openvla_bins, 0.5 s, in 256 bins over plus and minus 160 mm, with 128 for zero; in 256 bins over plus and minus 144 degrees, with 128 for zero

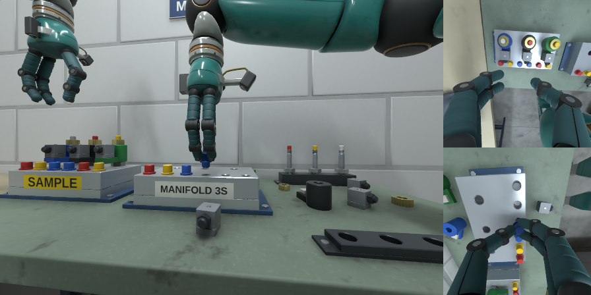R -27 6 255, 0 100 0, -10 0 -99, 3, tips 0 -10 144, 12 9 146, -12 10 146. L -357 -113 318, 1 100 1, 99 0 -10, 44, tips 0 32 146, 12 -30 147, -12 -30 147. Base. Head 6 0. Camera 105, 0 -100 0

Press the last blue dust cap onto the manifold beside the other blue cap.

128 135 127 128 128 128 0 128 128 128 128 128 128 128 128 128 128 128 128 128 128 128 91 128 128 128 128 128 128 128 128 128 128 128 128 128 128
